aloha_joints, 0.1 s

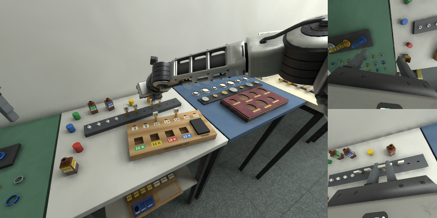R joints 105 9 -117 82 -116 42 69, 604 45 935, 65 28 -70, 40 -91 1, 19. L joints 133 75 -122 95 -79 99 17, 402 439 1002, 0 0 -100, 0 -100 0, 85. Torso joints 355. Base. Camera 125 -3 1240, 78 -3 -63, -4 -100 0
[2.315, 1.312, -2.130, 1.655, -1.380, 1.720, 0.305, 0.77, 1.838, 0.163, -2.041, 1.431, -2.018, 0.729, 1.201, 0.17, 0.355, 0.000, 0.000, 0.000]

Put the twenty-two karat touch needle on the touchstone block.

[2.316, 1.312, -2.129, 1.656, -1.380, 1.721, 0.305, 0.77, 1.865, 0.302, -2.054, 1.578, -2.087, 0.750, 1.256, 0.14, 0.355, 0.000, 0.000, 0.000]
